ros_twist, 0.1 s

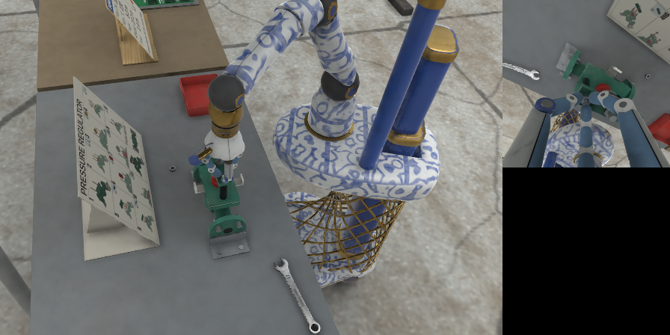R 334 400 221, 0 0 -100, 41 -91 0, 12, tips 0 -15 147, 12 6 147, -13 7 147. Base. Camera 221 1095 1063, 4 -65 -76, -99 -14 7

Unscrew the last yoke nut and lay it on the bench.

twist: {linear: {x: 0.000, y: 0.000, z: 0.000}, angular: {x: 0.00, y: 0.00, z: 0.00}}
gripper: {position: 0.000}
thumb: {thumb_x: 0.000, thumb_y: 0.000, thumb_z: 0.000}
index: {index_x: 0.017, index_y: 0.008, index_z: 0.009}
middle: {middle_x: -0.010, middle_y: -0.002, middle_z: 0.005}
cmd_vel: {linear: {x: 0.000, y: 0.000}, angular: {z: 0.00}}
